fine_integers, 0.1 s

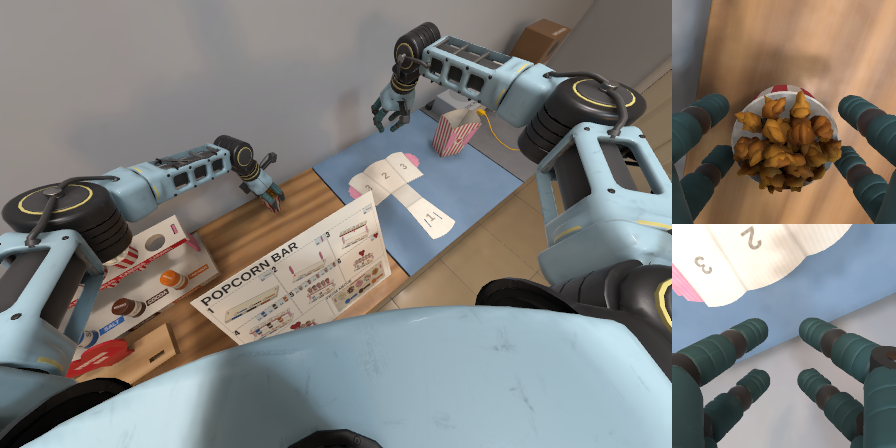R 648 -291 239, 26 -1 -97, 11 99 2, 17, tips 19 -17 131, 19 17 131, -19 17 131, -19 -17 131. L 587 102 75, 11 -14 -98, -78 -63 0, 64, tips 18 40 131, 19 -40 131, -19 -40 131, -19 40 131. Base. Head -13 62. Camera 119 -15 682, 46 -11 -88, -22 -97 0
64808,-29053,23919,1616,28744,103,1747,1854,-1687,13131,1857,1680,13149,-1857,1671,13147,-1857,-1726,13127,58679,10177,7548,27581,-13113,2419,6371,1830,3971,13082,1857,-4020,13104,-1857,-4006,13115,-1857,4039,13133,0,0,0,-2242,10748

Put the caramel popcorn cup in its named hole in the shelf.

64806,-29036,23923,1616,28754,97,1781,1854,-1718,13152,1857,1689,13144,-1857,1679,13142,-1857,-1734,13122,58690,10172,7534,27581,-13109,2427,5686,1830,3471,13081,1857,-3520,13104,-1857,-3506,13115,-1857,3539,13133,5,-10,-2,-2242,10748
